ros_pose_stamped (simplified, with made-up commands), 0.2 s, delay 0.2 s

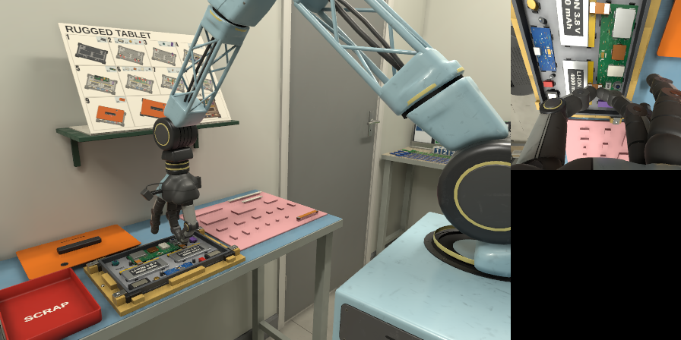R 717 79 57, 0 0 -100, 100 -8 0, 0, tips 0 -10 174, 30 95 176, 0 9 175, -30 98 176. Base. Camera -9 570 461, 66 -71 -25, -73 -68 0
pose: {position: {x: 0.7169, y: 0.0794, z: 0.0566}, orientation: {x: 0.735, y: 0.678, z: 0.000, w: 0.000}}
gripper: {position: 0.0000}
thumb: {thumb_x: 0.0000, thumb_y: -0.0102, thumb_z: 0.1740}
index: {index_x: 0.0303, index_y: 0.0952, index_z: 0.1757}
middle: {middle_x: 0.0000, middle_y: 0.0094, middle_z: 0.1753}
ring: {ring_x: -0.0303, ring_y: 0.0980, ring_z: 0.1755}
base: {forward: 0.0000, left: 0.0000, turn_left: 0.000}

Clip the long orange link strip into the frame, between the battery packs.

pose: {position: {x: 0.7167, y: 0.0795, z: 0.0634}, orientation: {x: 0.735, y: 0.678, z: 0.000, w: 0.000}}
thumb: {thumb_x: 0.0000, thumb_y: -0.0101, thumb_z: 0.1760}
index: {index_x: 0.0303, index_y: 0.1242, index_z: 0.1567}
middle: {middle_x: 0.0000, middle_y: 0.0114, middle_z: 0.1783}
ring: {ring_x: -0.0303, ring_y: 0.1247, ring_z: 0.1565}
base: {forward: -0.0001, left: 0.0000, turn_left: 0.000}
